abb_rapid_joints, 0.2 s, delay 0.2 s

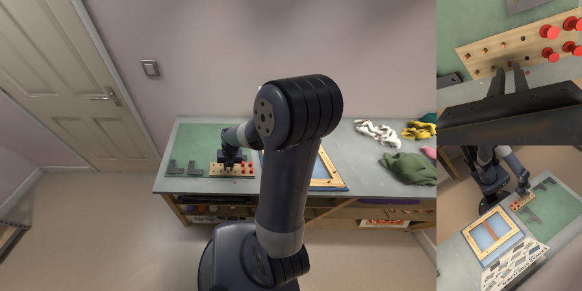R joints -18 29 107 0 44 18, 407 114 61, 0 0 -100, 1 -100 0, 19. Torso joints 519. Base. Camera 19 156 682, 65 1 -76, 2 -100 0
MoveAbsJ [-18.1,29.2,106.6,0.2,44.0,17.6], vmax, fine, tool0;
g_MoveTo 18.7;
Set_torso [519.3];
Set_base [0.0,0.0,0.0];

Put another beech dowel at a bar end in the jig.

MoveAbsJ [-18.0,32.2,107.1,0.2,40.4,17.5], vmax, fine, tool0;
Set_base [0.1,0.1,0.0];
